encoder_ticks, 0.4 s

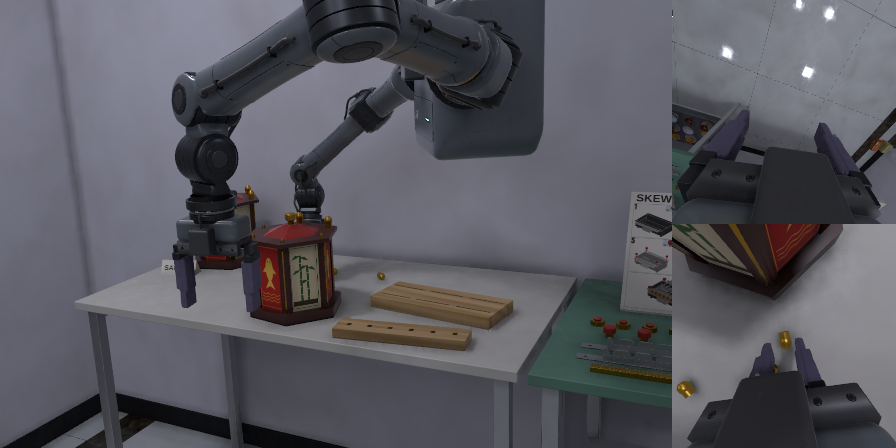R joints 42 69 -82 47 -53 30 -7, 332 -640 52, 6 30 -95, 98 -22 0, 32. L joints 115 55 -128 112 -69 7 -147, 440 329 297, 0 0 -100, 94 -34 0, 94. Torso joints 562. Base. Camera 282 1315 628, -2 -97 -23, -100 3 -5
2521,2832,1114,2579,1445,2392,1964,32,3360,2678,592,3326,1258,2126,380,94,562,0,0,2048

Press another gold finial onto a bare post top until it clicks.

2511,2758,1083,2467,1474,2435,1940,32,3360,2678,592,3326,1258,2126,380,94,562,0,0,2048
